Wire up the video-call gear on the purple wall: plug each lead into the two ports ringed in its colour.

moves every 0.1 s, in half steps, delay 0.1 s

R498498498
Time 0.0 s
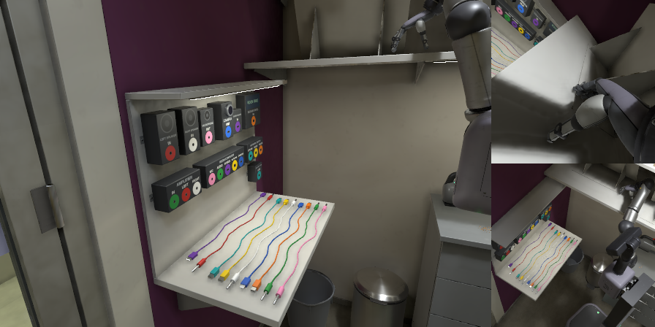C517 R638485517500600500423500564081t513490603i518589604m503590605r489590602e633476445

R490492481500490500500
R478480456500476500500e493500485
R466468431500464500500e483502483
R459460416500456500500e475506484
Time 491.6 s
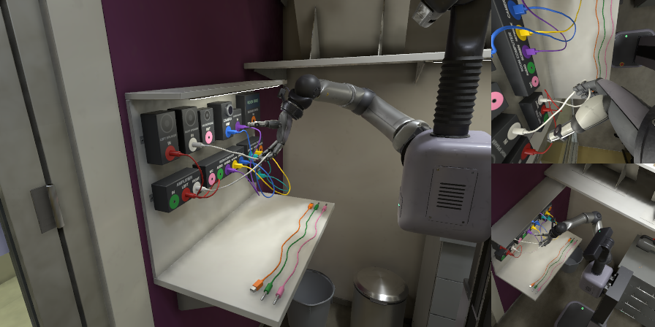C517 R505547454405527486527596503081t513490603i517589604m504589605r490590602e596527501

hold
hold
hold
hold
hold
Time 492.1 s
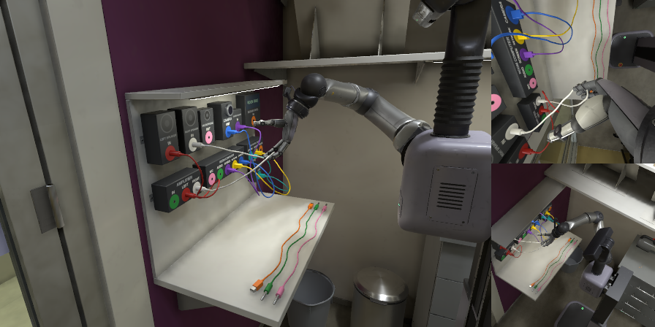C517 R508547454405527486527596503081t513490603i517589604m504589605r490590602e599528502

hold
Ri501501500
hold
hold
hold
Ri499500500
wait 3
R510498499
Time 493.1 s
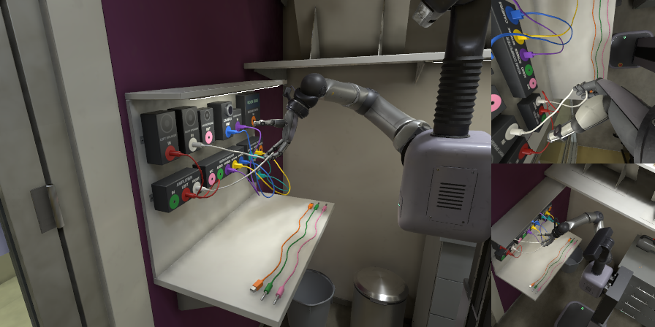C517 R508547454405527486527596503081t513489603i517590604m504589605r490590602e599528502

R520496500
R528496502
R530494503
R524496500
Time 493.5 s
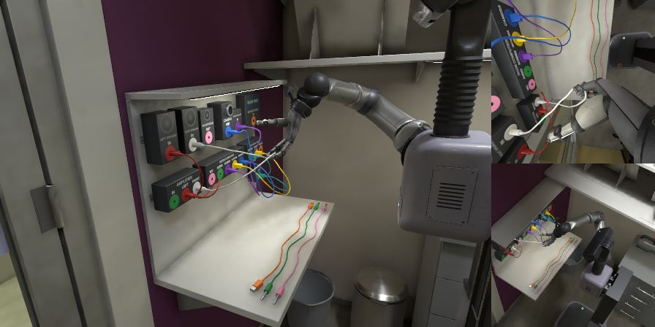C517 R511546455405527486527596503081t513489603i517589604m504589605r490590602e601528502

hold
Ri501502499
hold
hold
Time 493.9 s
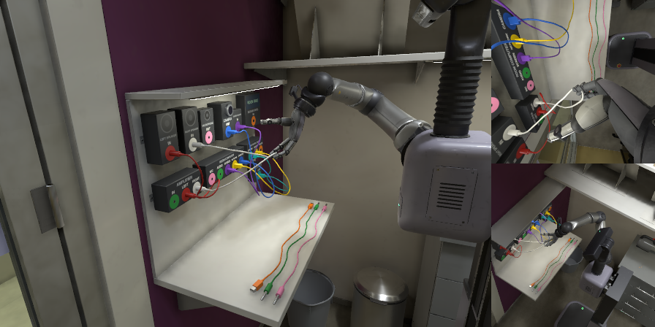C517 R513546455405527486527596503081t513489603i518587605m504589605r490590602e603528503

Ri500504498
Ri500506498
hold
R508498499i500507497
R518496502
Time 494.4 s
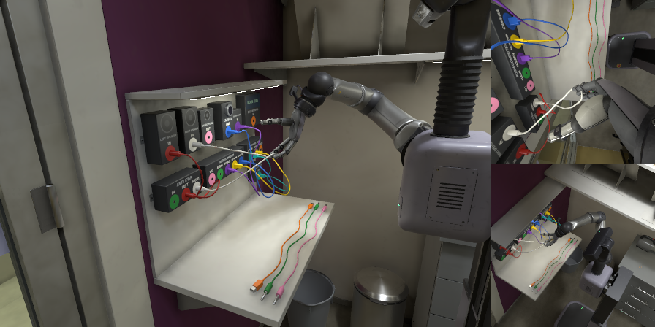C517 R513546455405527486527596503081t513490603i518588605m504589605r490590602e603528503

R520496502
hold
Ri501507497m500501500
Ri501508497
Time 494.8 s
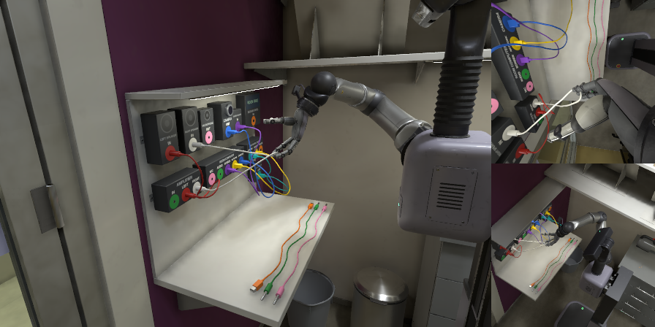C517 R515546455405527486527596503081t513490603i517586605m504589605r490590602e605529503

Ri501509496
hold
Ri500509496m499499500
hold
R512498499
R520498500
R522498500i501510496m500499501
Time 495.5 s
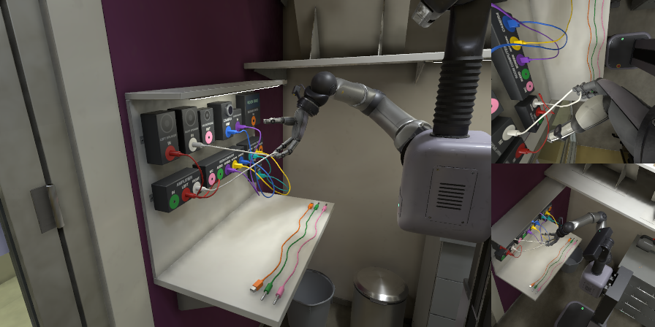C517 R515546455405527486526596503081t513490603i517587605m503590605r490590602e605529503

R520498500
Ri501512495m501499501
hold
Ri501514494
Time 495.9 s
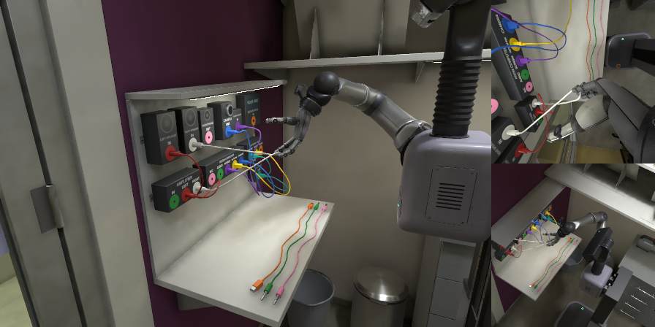C517 R517545455404526486526597503081t513490603i517586605m504590606r490590602e607529504

Ri501515494m500499500
Ri502515493
Ri502516493
hold
Ri501516493m500499500
Ri501516493
hold
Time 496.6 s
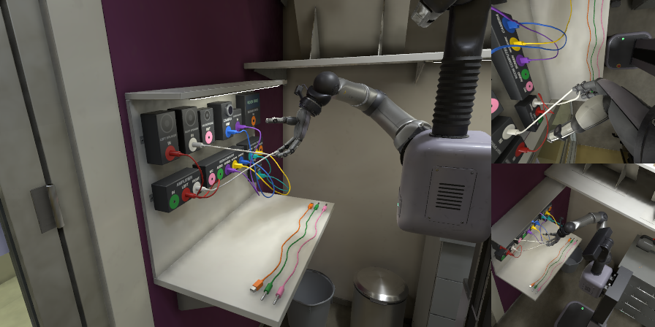C517 R517545455404526486526597503081t513490603i518588605m504590605r490590602e607529504

hold
Rm499498499
Ri500515492
R510500499501500494500
R508500499501500486500m500499500
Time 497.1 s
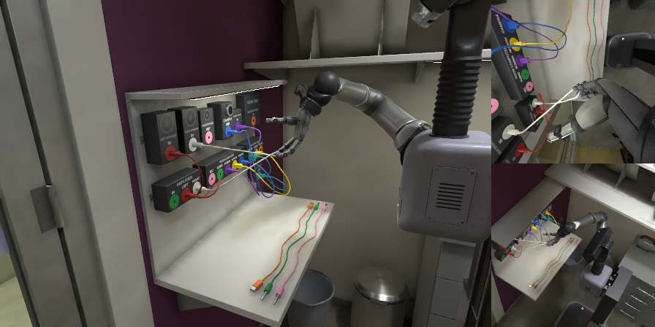C517 R517545456404526486526597503081t513489603i518589604m503590605r490590602e607529504

R506500499504500476500i501514493m500498501
R504502498505500468500i501512494
R496500498505500466500i500496503m500500501e453480484
R488504495505500464500i500489506
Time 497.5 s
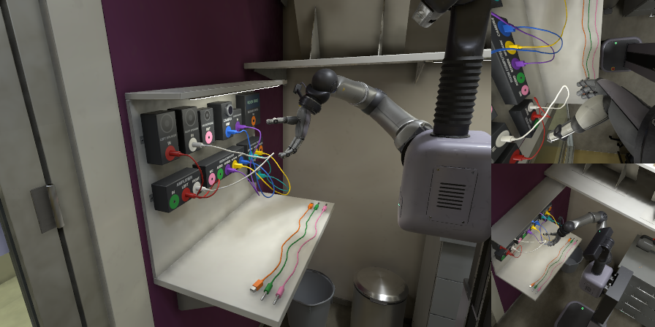C517 R518546456408536486536593505081t513489603i518602597m503588605r490590602e603527502

R488504495505500466500i500489506
R492502495504500474500i500492504m501501500
hold
hold
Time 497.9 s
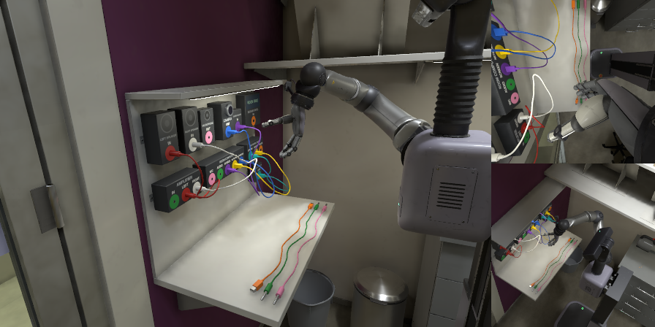C517 R517547456414550487550586507081t513489603i518591603m503589606r490590602e598525500

hold
hold
hold
hold
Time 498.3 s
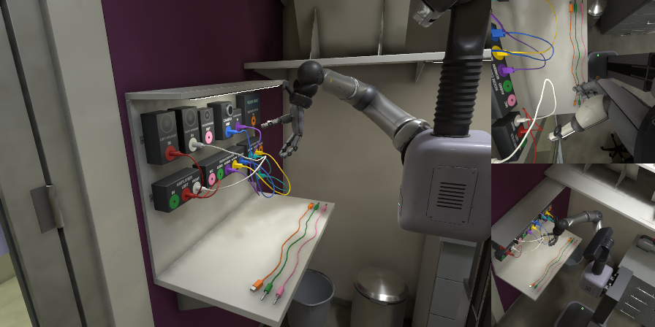C517 R517547456416553487552585507081t513490603i518588605m504590605r490590602e597524499

hold
hold
hold
hold
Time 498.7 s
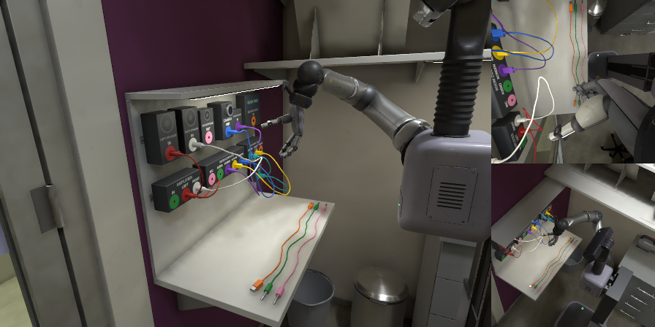C517 R517547456416553487552585507081t513490603i518588605m504590605r490590602e597524499

hold
hold
hold
hold
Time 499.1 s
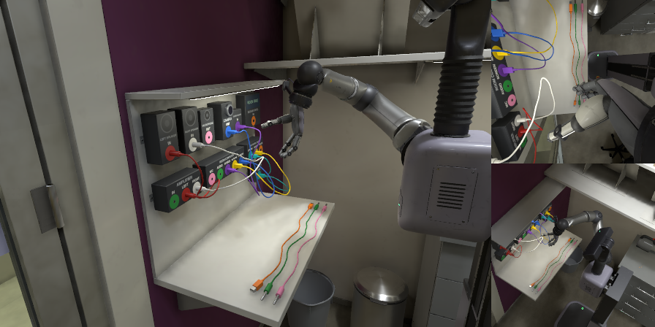C517 R517547456416553487552585507081t513490603i518588605m504590605r490590602e597524499

hold
hold
hold
hold
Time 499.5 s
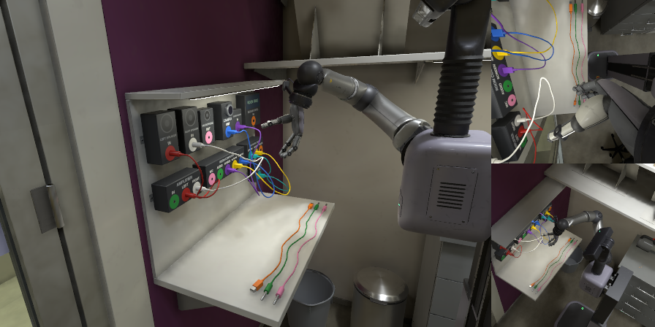C517 R517547456416553487552585507081t513490603i518588605m504590605r490590602e597524500

hold
hold
hold
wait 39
R497520488506494503500t500507502i500497501m500497500r500496500
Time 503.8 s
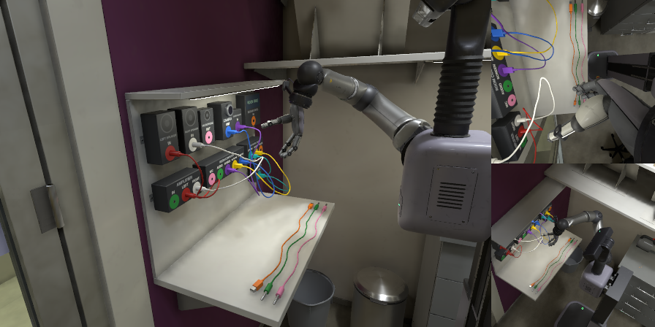C517 R517547456416553487552585507081t513490603i518588605m504590605r490590602e597524500

R494540479510488505500t500517502i500488501m500488500r500488500
R494540479t500516501i500488501r500488500
R495528484506492503500i500490500m500489500r500488500
Rt500508499i500492499m500488500r500488500
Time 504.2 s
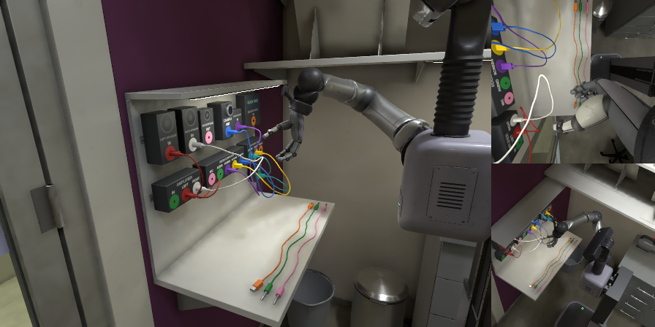C517 R516552454416552486550586513061t513505605i518576606m504579605r490578602e596525500

Rt500511500i500491500m500488500r500488500
Rt500513500i500490500m500488500r500488500
Rt500511500i500488500m500488500r500488500
Rt500510500i500487500m500488500r500488500
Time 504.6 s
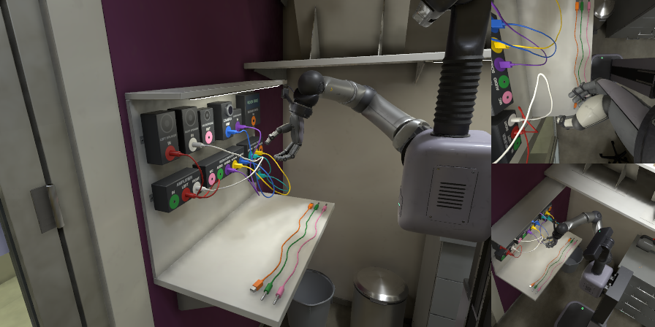C517 R516553453416552485550586514036t513517605i518566606m504565606r490564602e596525500

R500498498t500506500i500492500m499493500r499494500
Rt500497501i499504501m500490495r500493498
Rt500483501i498516501m501482482r501484488
Rt500472500i496528499m502481467r502478473
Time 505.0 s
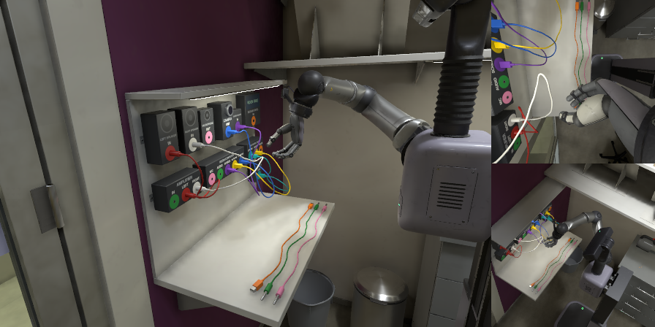C517 R516553453416552485550586514023t512521605i517560606m503552603r489553601e596525500

Rt501475499i496526497m503487466r502483462
Rt501483498m502497478r501493469
Rt500490498m500499490
Rm499500496r500500493
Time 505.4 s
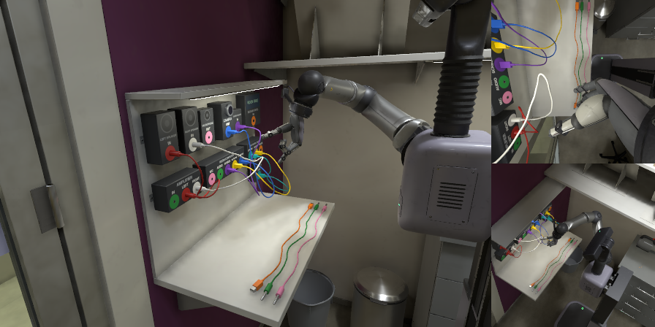C517 R516553453416552485550586514056t513493605i513588604m506536567r492533561e596525500

Rm499501497r500501496
R497508494504494502500t500509501i500493502r500501497
R491530485512484505500t500516501i500489501
R486550477519474508500t500515501i500488501m500500499
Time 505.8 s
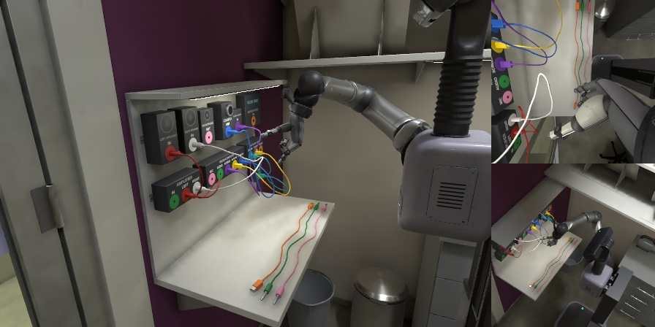C517 R516553453416551484549586515054t513495604i513585605m505537563r492534556e596525500

R482566470525466510500t500511500i500489500
R481570468527462512500t500512500i500488500
R478570470529458515500t500513500i500488500
R478568472529458515500t500512500i500489500
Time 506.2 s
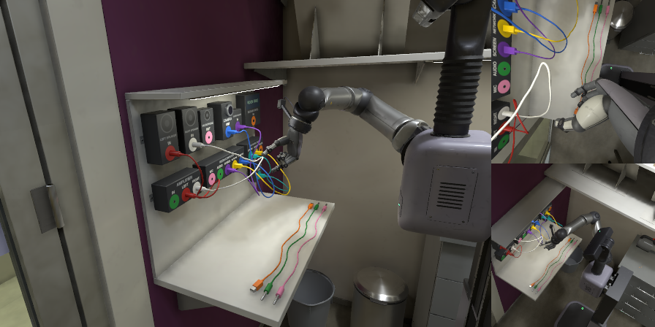C517 R513563449416549476541585533030t513511605i513570606m505537562r492534556e593527500

R478566476529458515500t500509500i500488500
R478566478529458515500t500508500i500489500
R480566480527458514500t500503499i500495499r500500499
R480566480527456514500t500501500i500497500r500500499e484534505
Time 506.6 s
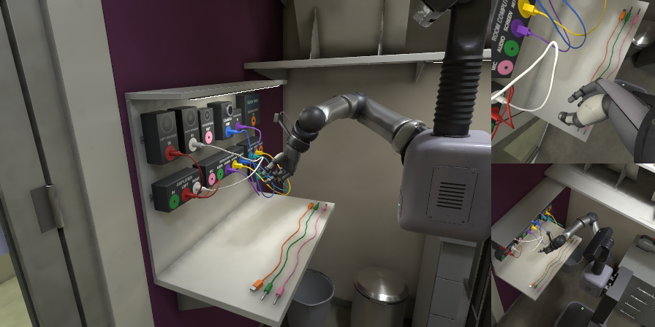C517 R510573445419547465524581553012t513522605i513556606m505537562r492534556e590530500

R482566480527456516500t500502499i500496499
R484566481527458516500t500507498i500491498m500500498r500500499
R486566479527458516500t499500500i500499500m500500501r500500501
R488564477527458516500t500504499i500497499m500500499r501500500
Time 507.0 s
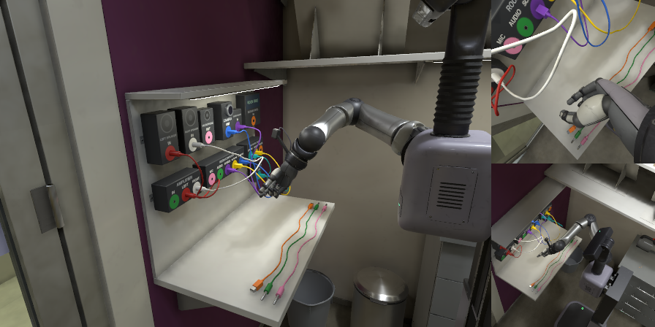C517 R507583442424546454504574567005t513526603i513550604m505537561r492534555e588535500

R488562475527458518500t500498501i500504501m500500501r500500501
R490560475527458518500t500502500i500498500
R492558475527460518500t501506498i501493498m500500498r500500498
R496556476529460518500t500499501i499502501m500500501r500500501
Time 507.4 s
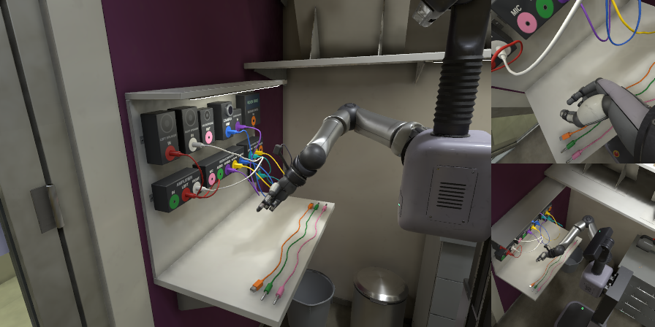C517 R505594438432547443479562576003t513528604i514549604m505536562r492534555e584541500

R498552476529460518500m500500501r500500501
R500552474529460518500r500500501
R502550474529458518500
R504550474529460518500i500501500
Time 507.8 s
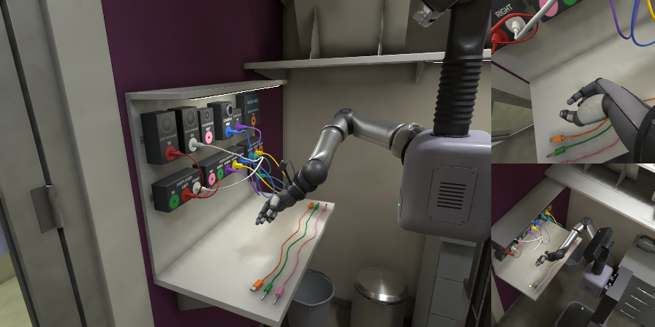C517 R505601435439549438460549577007t513525605i513553606m505537563r492534556e583544500

R504548474529460518500
R506548472529460518500t500497500i500504500e492534499
R507548470529460518500
R507548470529460518500
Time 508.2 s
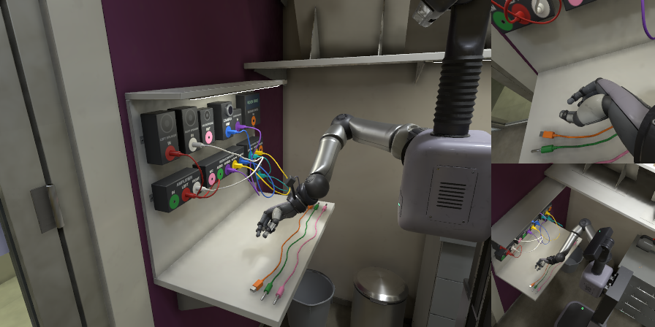C517 R506609431448553433439532573010t513524605i513555606m505537563r492534556e581548499

R507548468529460518500
R505546466529460518500
R501548462529462518500
R497546462527464518500
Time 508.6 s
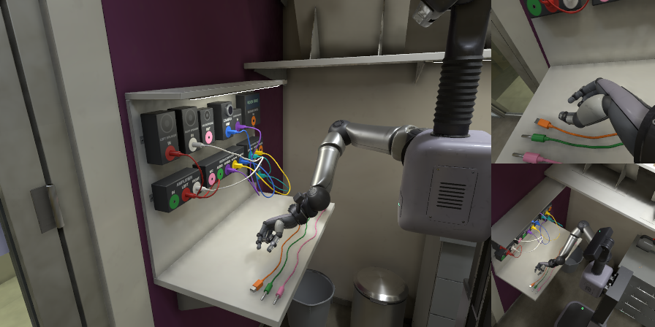C517 R507616426457559431423515562012t512522605i513557606m505537563r492534556e579553498

R491544461523468516500
R491534467519474512500
R494522475
hold
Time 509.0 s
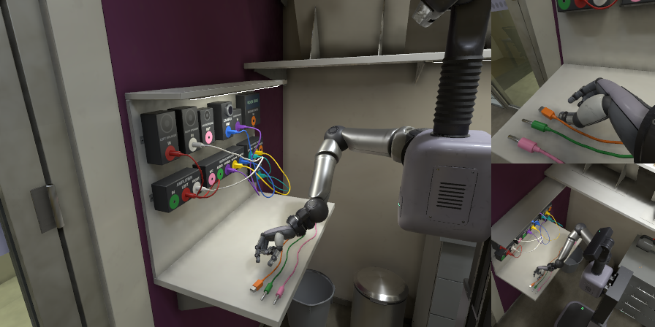C517 R506623421463563432413502549012t512522605i513557606m505537563r492534556e575557495

hold
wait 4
R498498500
hold
hold
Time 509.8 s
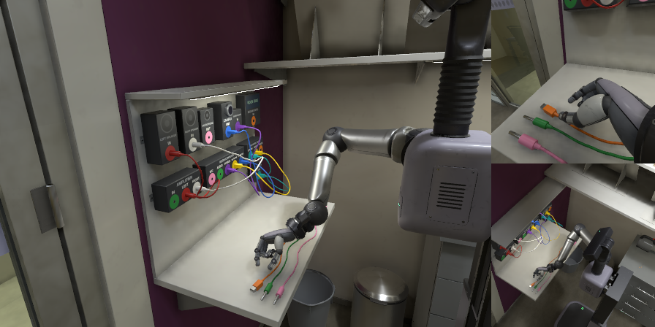C517 R506624420464564432412500547012t512522605i513557606m505537563r492534556e573558494

R500500500
hold
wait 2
R497508484500512500500t500503500i500497500
R492516471502524500500t500507499i500494499m500500499
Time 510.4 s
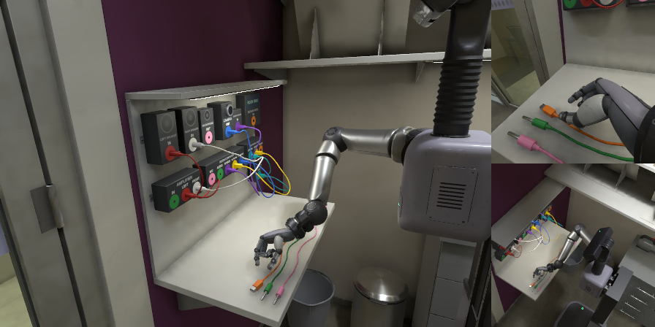C517 R506624420464564432412500547012t512522605i513557606m505537563r492534556e574558494

R491524461502530500500t500502500i500498500m500500499
R493528463502528500500i500499500m500501500
R494530473502520500500t500499500m500500501
R497530484t500496500i500504500
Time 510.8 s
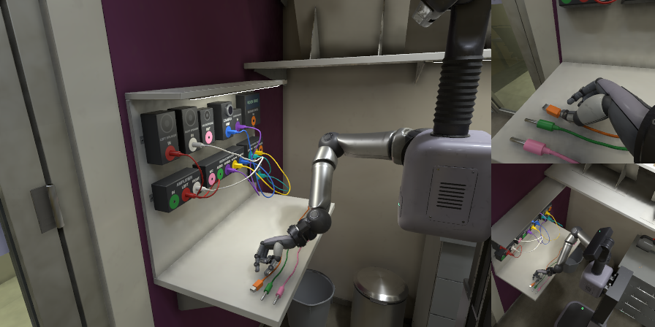C517 R504628416455565439419500559008t512525605i513554606m505537562r492534556e567564488

R503522490500506500500t500493500i500507500e495528488
R507514491
R509506493
R509500493t500505500i500494500
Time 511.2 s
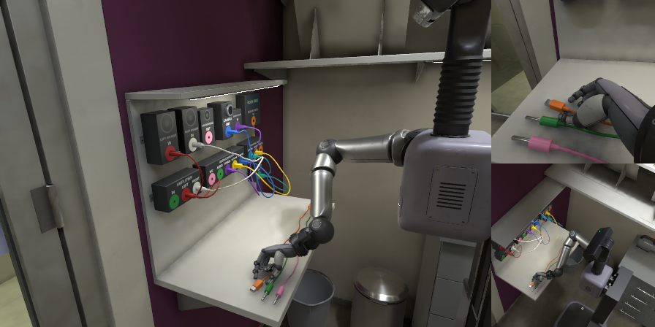C517 R504631414453565440422500562015t512520605i513559606m505537563r492534556e566567486

R504496496t500507499i500495499m500500499
R498490500t501511498i501491498m500500497r500500498
R492488503t501513497i501489497
R492488505t500499501i499499501m500500501r500500501
